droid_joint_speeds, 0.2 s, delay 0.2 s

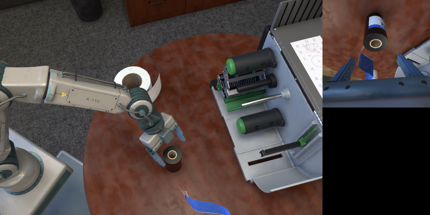R joints 32 23 -20 101 -21 40 -118, 374 -469 904, -7 -47 -88, 99 -14 0, 94. Torso joints 370. Camera 132 -652 1793, 36 29 -89, 52 -85 -7

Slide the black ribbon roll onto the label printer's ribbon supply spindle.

[-0.02, 0.21, -0.03, 0.17, -0.06, -0.35, 0.17, 0.15, 0.000]
